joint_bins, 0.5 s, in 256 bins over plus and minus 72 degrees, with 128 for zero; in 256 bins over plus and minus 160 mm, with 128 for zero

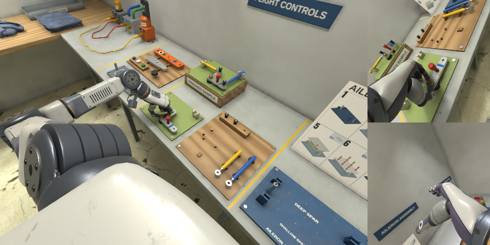R joints 32 54 23 137 28 -89 92, 478 -427 529, 94 20 -26, 29 -89 36, 96, tips 15 -12 123, 21 106 124, 4 106 125, -13 107 122, -28 104 102. L joints -39 58 35 100 93 -60 -52, 365 510 31, 1 0 -100, -82 57 -1, 7, tips 19 -31 107, 18 -60 109, 6 -45 70, -10 -42 62, -21 -41 56. Torso joints 766. Base. Head 49 50. Camera 100 58 605, 42 49 -77, 76 -65 0

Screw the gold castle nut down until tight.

128 128 128 128 128 128 128 255 128 128 128 128 128 128 128 128 128 128 128 128 128 128 128 128 128 128 128 128 128 128 0 124 127 127 129 129 127 128 128 128 128 128 128 128 128 128 128 128 128 128 128 128
